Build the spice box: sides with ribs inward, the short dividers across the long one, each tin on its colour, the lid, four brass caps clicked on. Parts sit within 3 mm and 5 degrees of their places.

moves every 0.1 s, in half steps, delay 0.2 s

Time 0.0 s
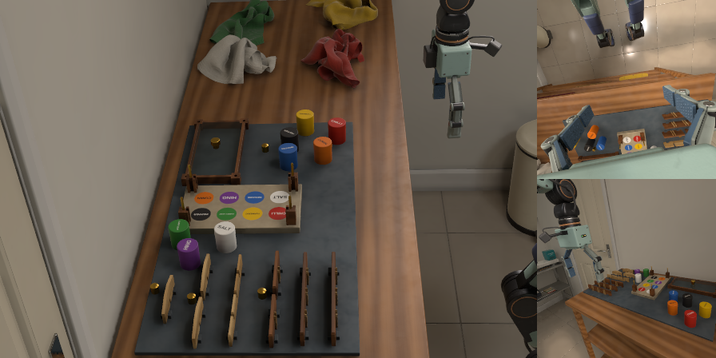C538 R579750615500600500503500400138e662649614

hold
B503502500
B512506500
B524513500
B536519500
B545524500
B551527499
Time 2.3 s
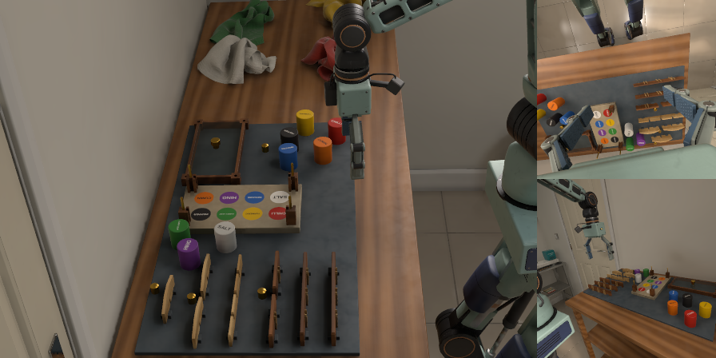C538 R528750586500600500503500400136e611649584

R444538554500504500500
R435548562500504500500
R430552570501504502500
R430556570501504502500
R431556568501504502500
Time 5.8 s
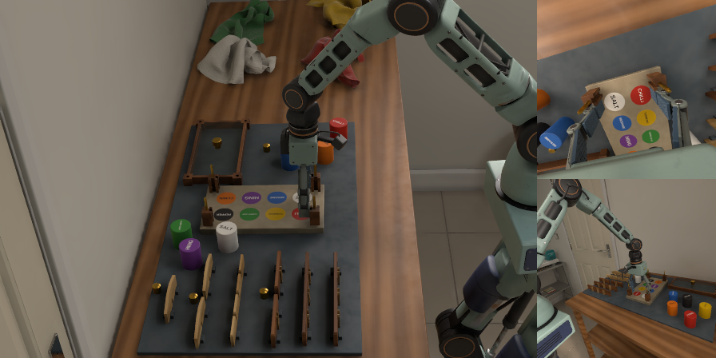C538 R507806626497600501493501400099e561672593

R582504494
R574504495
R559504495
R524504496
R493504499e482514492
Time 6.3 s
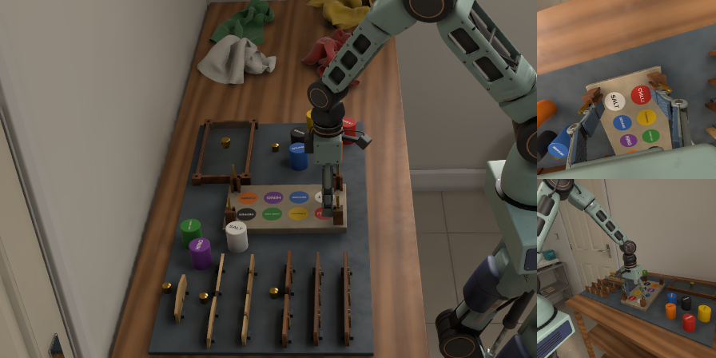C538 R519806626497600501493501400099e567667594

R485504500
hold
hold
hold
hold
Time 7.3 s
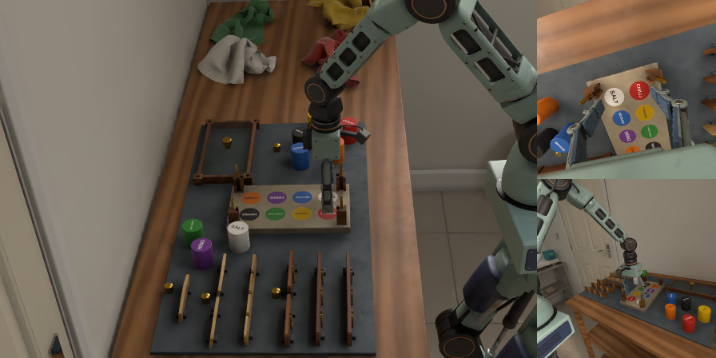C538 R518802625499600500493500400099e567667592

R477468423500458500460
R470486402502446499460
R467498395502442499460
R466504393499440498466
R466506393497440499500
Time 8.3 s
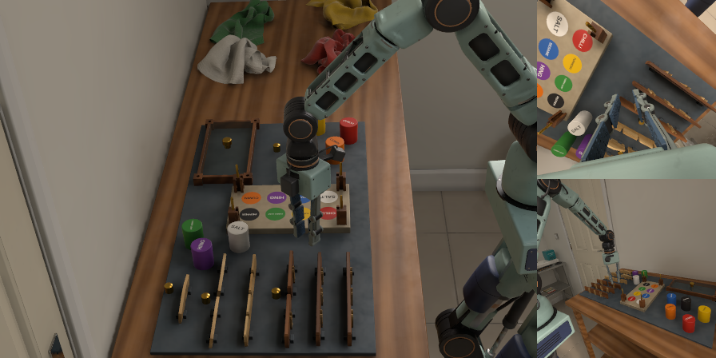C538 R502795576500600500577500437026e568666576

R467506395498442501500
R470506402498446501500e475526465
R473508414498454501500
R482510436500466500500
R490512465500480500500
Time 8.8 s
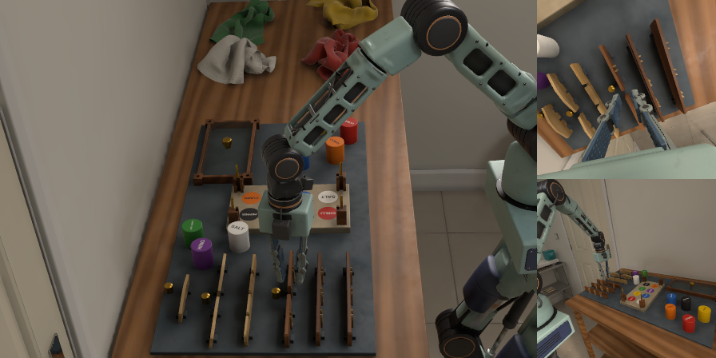C538 R494796548500600499599500484026e561673568

R495508487
R498504496499498503500
R500502500
hold
hold
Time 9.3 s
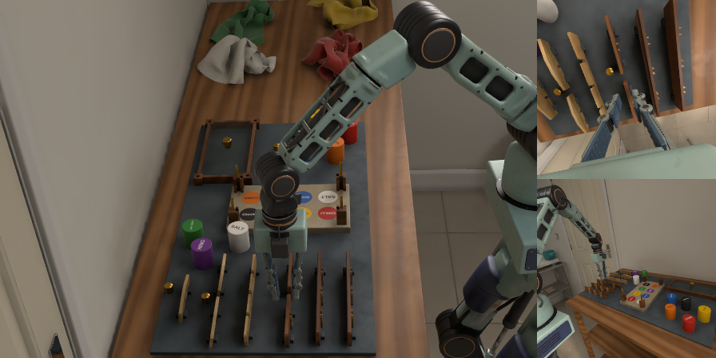C538 R492798543500600500600500493026e560675566

R501508497
R505516496
R504530494
R505538496
R503534497
R502524499
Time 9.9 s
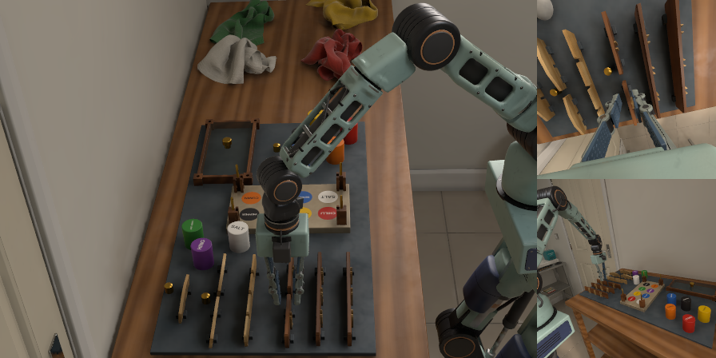C538 R493803542499600500600501493026e558677565

R500512500
hold
hold
R500500500500500500475
hold
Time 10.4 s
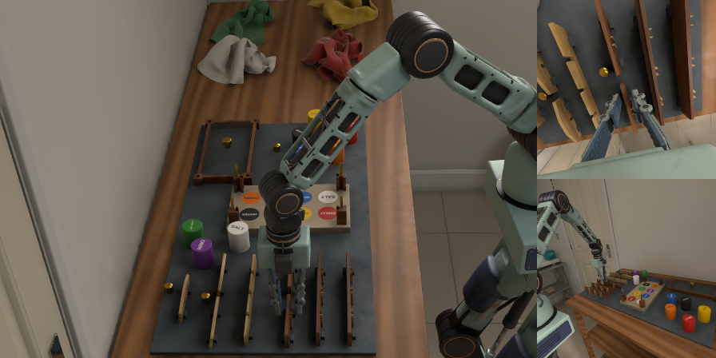C538 R493807542499600500600501493026e556679564

hold
hold
hold
hold
hold
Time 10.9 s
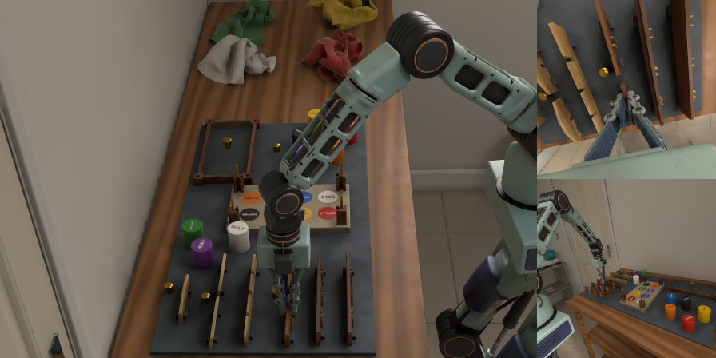C538 R493807542499600500600501493007e556679564

hold
R500486500
R501470502500502500500
R505444511500512500500
R507428523500526500500
R514430540500546500500
R520450552499562498500
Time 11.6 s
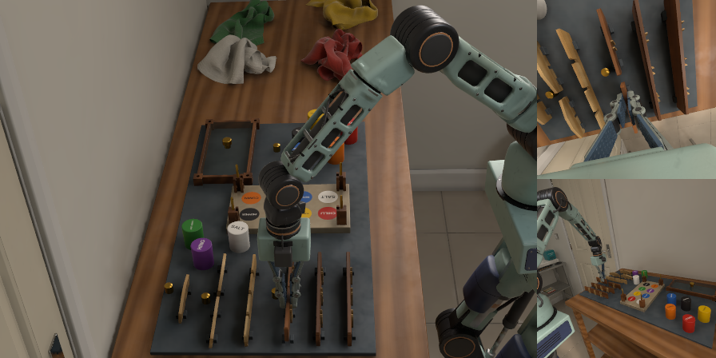C538 R494801543499600500599501489007e559675565

R523470555499568498500
R521482556500568500500
R521492556500568500500
R522496558500570500500
R522496558502570499500
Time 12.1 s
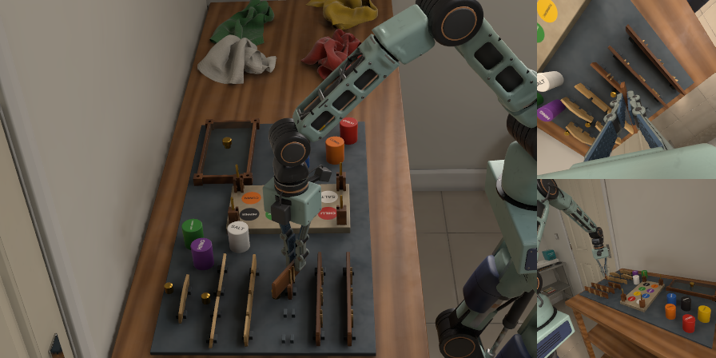C538 R499788558499600499575501434007e571665570

R524496557502570499500
R521496556502570499500
R521498556500568500500
R522498558500570500500
R522496558500570500500
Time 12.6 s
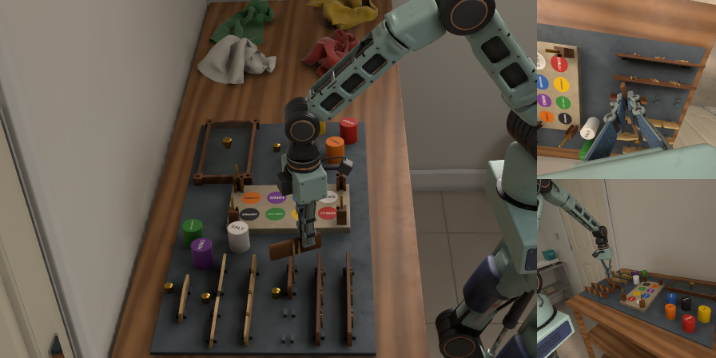C538 R505787573499600501519501402007e575662571

R524496557501570497500e510496498
R521496556502568499500e507496497
R522498558500570500500e507496501
R522496558500568500500
R524498557502570499500
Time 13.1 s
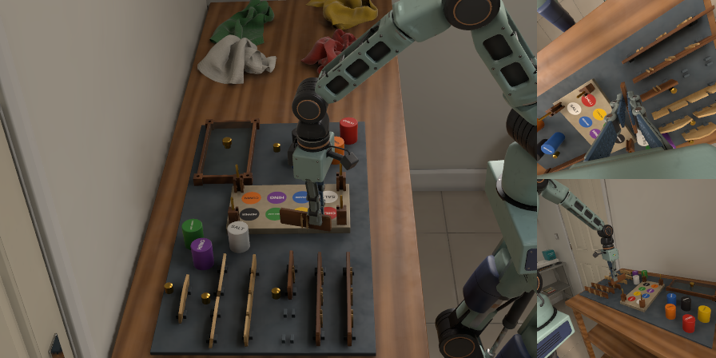C538 R511786589499600501456501410007e578660572

R521496556502568499500
R521496556500570500500
R522498558500570500500
R522500558502568499500
R520502554502566499500
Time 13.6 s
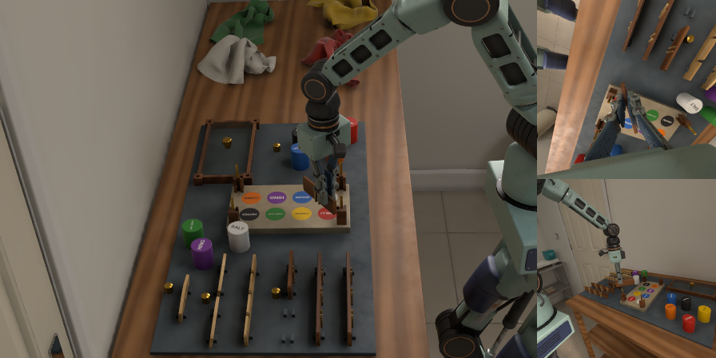C538 R517786605500600501410500456007e578660574

R516514543500554500500
R513524531500540500500
R508524520502524499500
R503516507
R500508500
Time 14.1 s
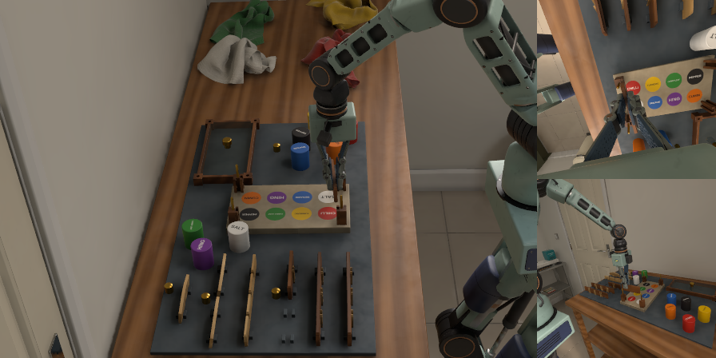C538 R522789617501600501400501505007e574662575

R499504498500500500500
hold
hold
hold
R506502504499500503500
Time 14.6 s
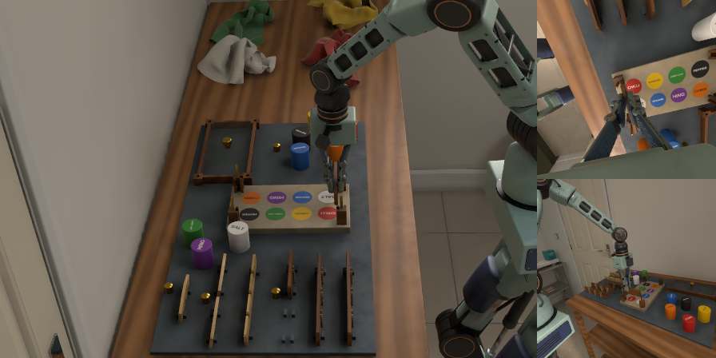C538 R522791617501600501400501507007e573663575

R513506505
R516508506499500503500
R513510505
R506514504
R503522501
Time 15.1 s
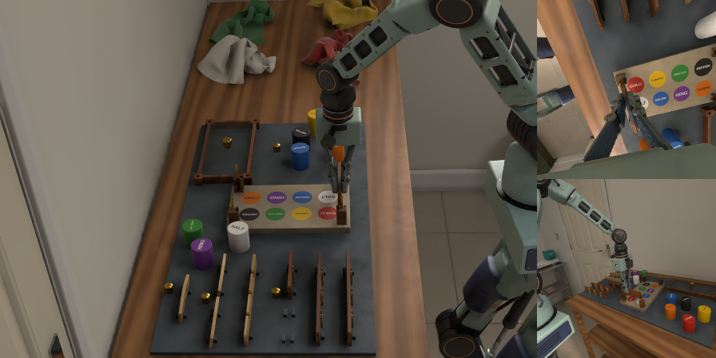C538 R524792618499600500400499507007e574662576

R500538500
R500548500
R500540500
R500524500499500503511
R500510500
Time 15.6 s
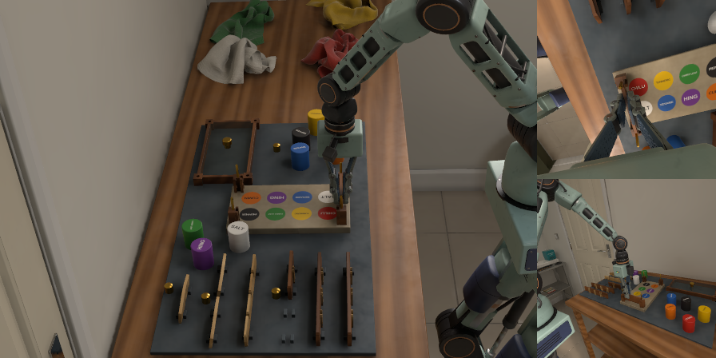C538 R525802619500600500400500507007e568666578

R500504500500500500500
hold
hold
hold
hold
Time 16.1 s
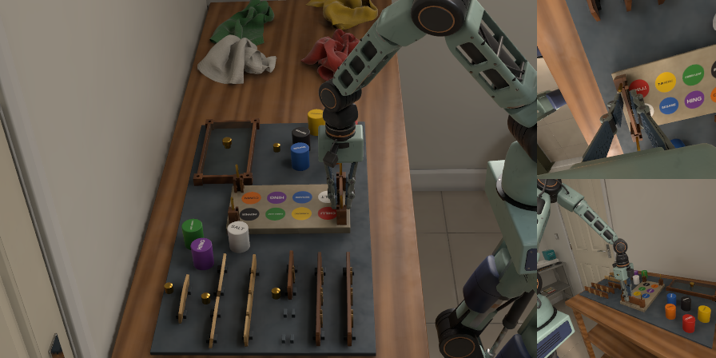C538 R525803619499600500400499507018e567666579

R500486500
R499468498
R498444496
R497426488500500500508
R494422464
R489426437
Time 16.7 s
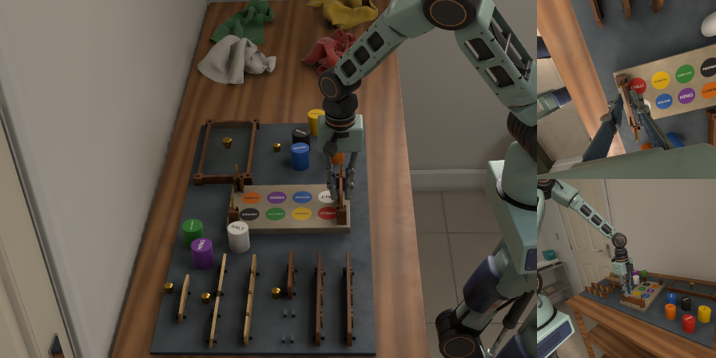C538 R524792618498600500400498507020e575661577

R484450416
R478472401e526494459
R477496393e509504455
R477510393499500498500
R478518394
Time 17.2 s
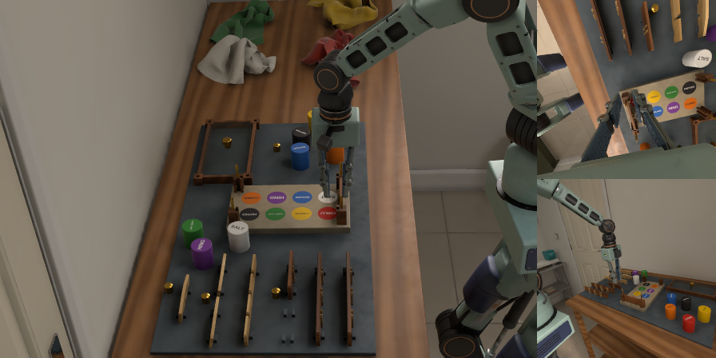C538 R520780598498600500400498507026e586657570

R478522394
R477526393500500500500
R478530394
R478530396
R479530398
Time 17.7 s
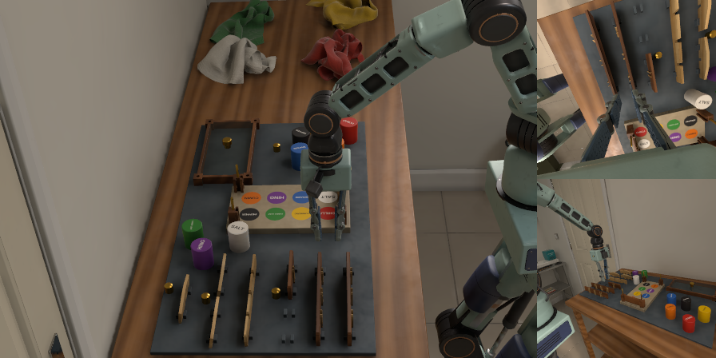C538 R514787566500600501400500507026e583662555

R478530394
R477528399
R481528408
R484526420
R488522446
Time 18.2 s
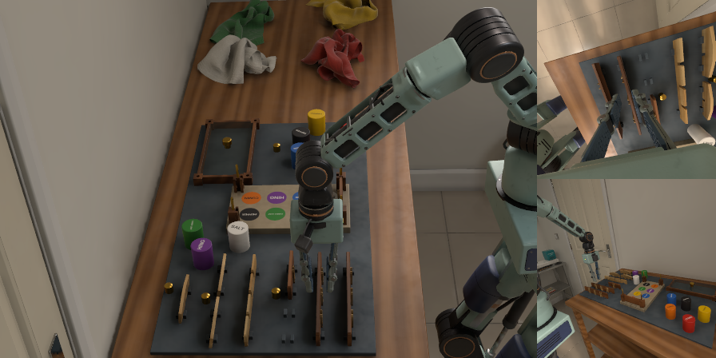C538 R508795538500600501400500507026e579671541

R494518470
R497510488
hold
R498502501
hold
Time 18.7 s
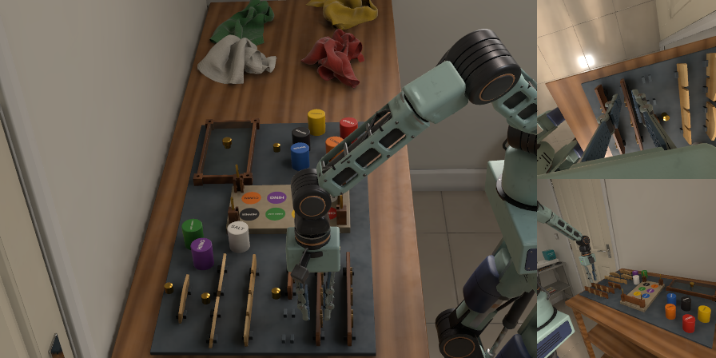C538 R506799530500600500400500507026e577675537

hold
hold
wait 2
R502506499
R504514498
R504526498
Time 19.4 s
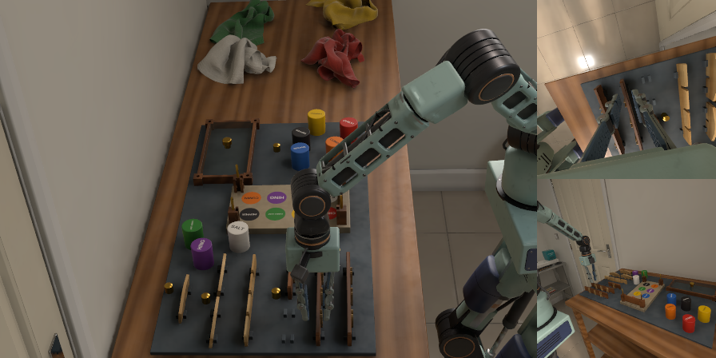C538 R506800530499600500400499507026e577676537

R501532497
R501530497
R501522497
R500510500
hold
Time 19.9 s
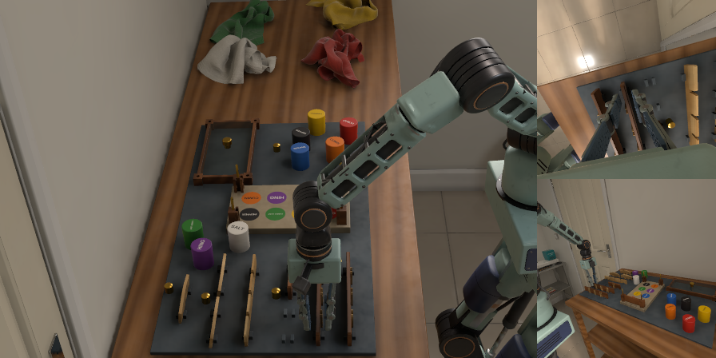C538 R507807530500600500400500507026e574679535

hold
R500500500499500498474
hold
hold
hold
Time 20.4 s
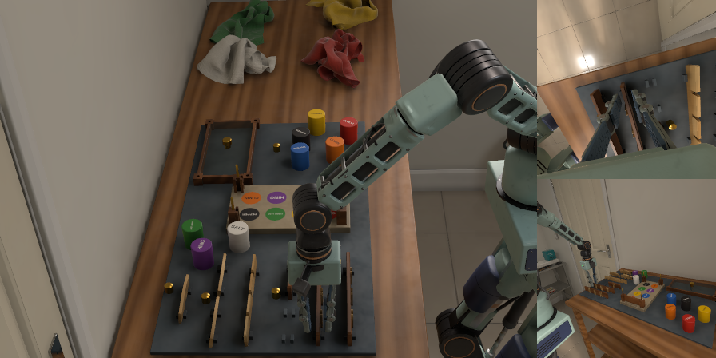C538 R507807530500600500400500507021e574679536

hold
hold
hold
hold
R500486500
R502470504
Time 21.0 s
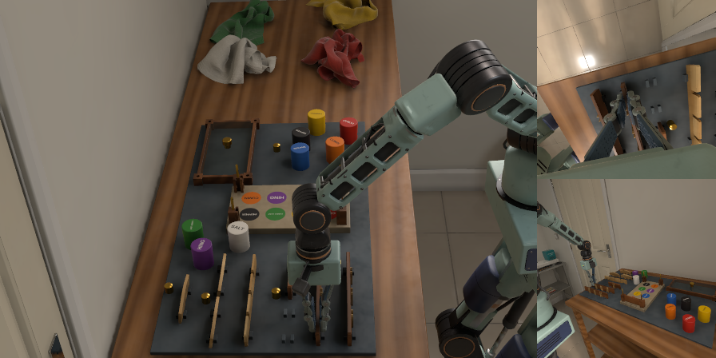C538 R507807530500600500400500507007e574679536

R502450521501490502500
R504438542500478500500
R510442570500462500500
R513456592499450498500
R513464603499444498500e509462563
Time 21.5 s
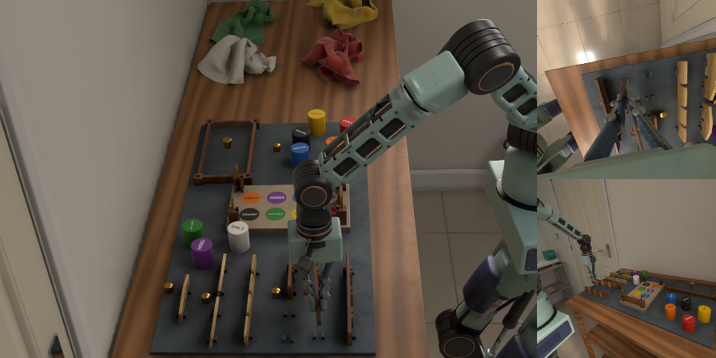C538 R508794539499600500400499491007e578670544

R512464608502442499500
R514464607502444499500
R514464607502442499500
R512464608502442499500
R512464606502442499500
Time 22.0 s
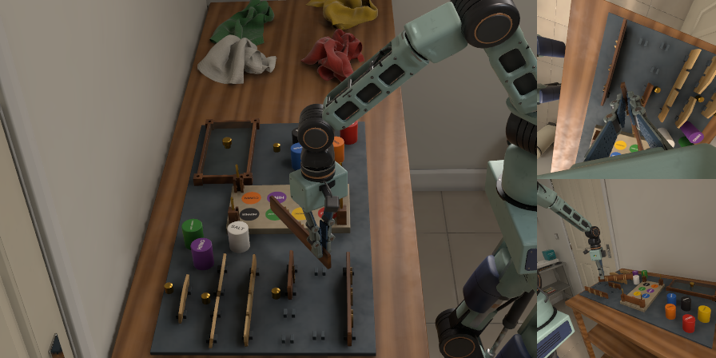C538 R511784567500600499418499442007e582661562

R512466606502442499500
R514468607502442499500
R514476607500442500500
R512488606500442500500
R510516596502448499500
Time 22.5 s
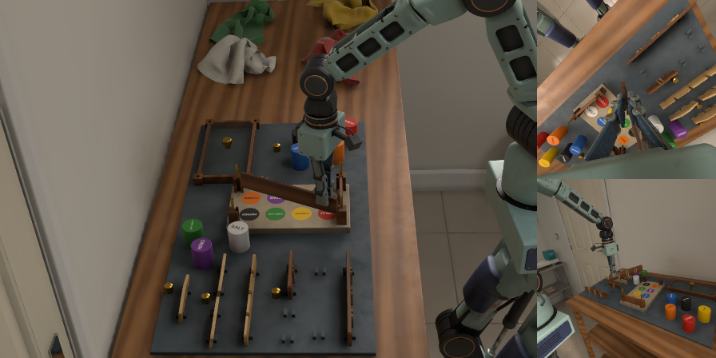C538 R515776596500600499460499408007e585656577

R508544577502458499500
R506560550503472501500
R502562525503486501500
R501544508503494501500
R498524501
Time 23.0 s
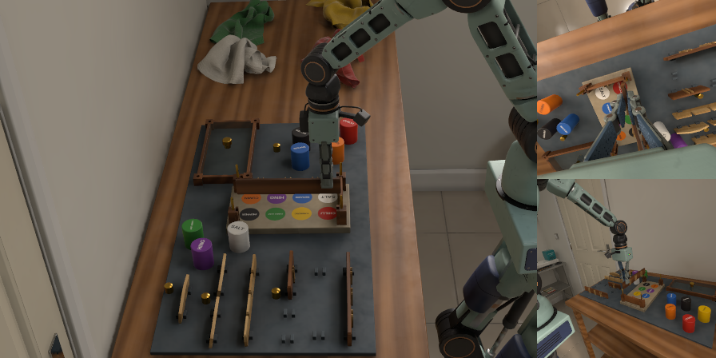C538 R517787614501600500492500400007e577660584

R499508498
hold
R500500500
hold
hold
hold
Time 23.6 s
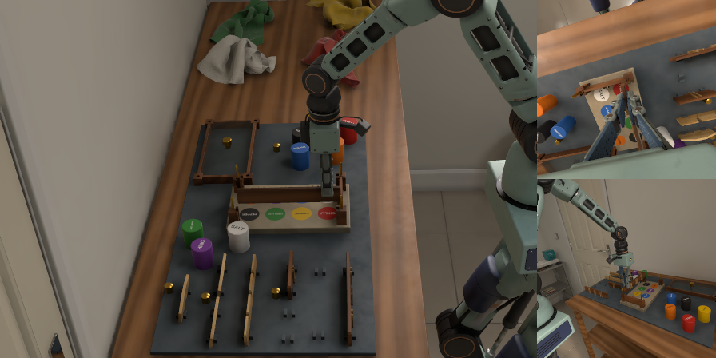C538 R517790614500600500493500400007e575661584

R498502494
R495504489498500501500
R496504484
R496504486
R496508491501500502500
R498514494
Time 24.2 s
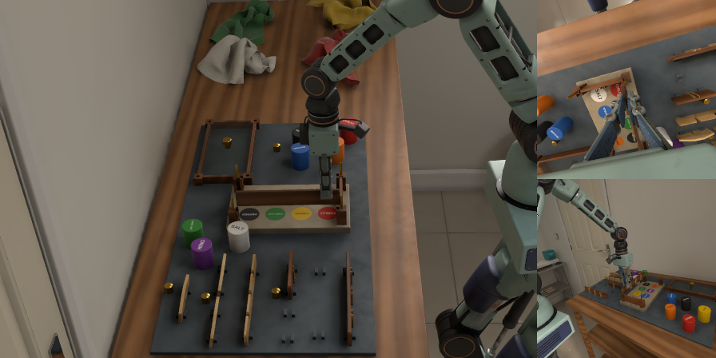C538 R516791611500600499493499400007e575661583

R499522498
R500530500
R500538500
R500540500
R500530500
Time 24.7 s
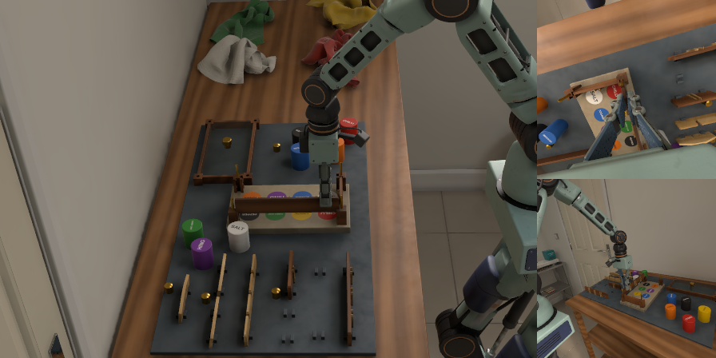C538 R516797610499600500493500400007e571664583

R500516500498500501511
R500508500
hold
hold
hold
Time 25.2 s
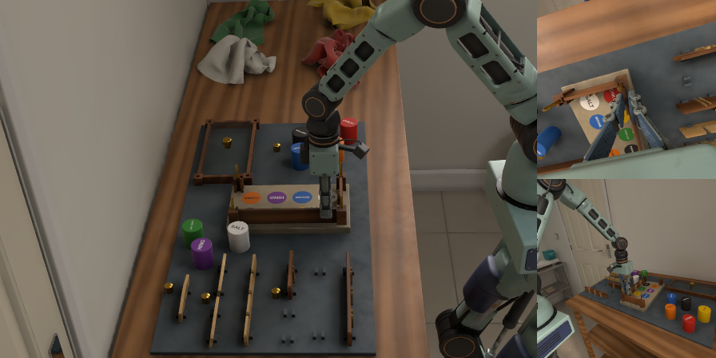C538 R516803610499600499493499400018e568666585

hold
hold
R500488500
R500472500502498499500
R501456493500490500500e527482487
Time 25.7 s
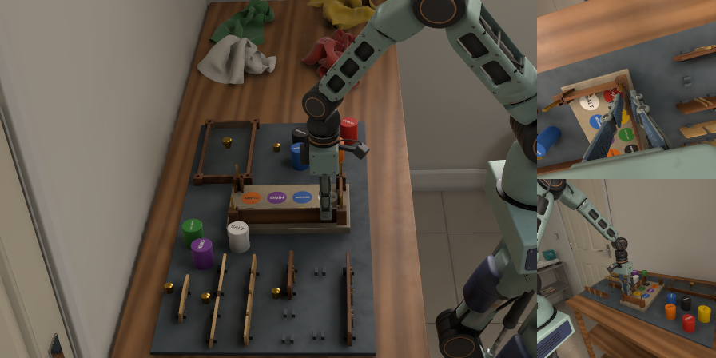C538 R516802610499600499493499400018e568665584

R505452481500478500508
R508464466500460500500
R510482452500444500500
R512496445500436500500
R513504443500432500500
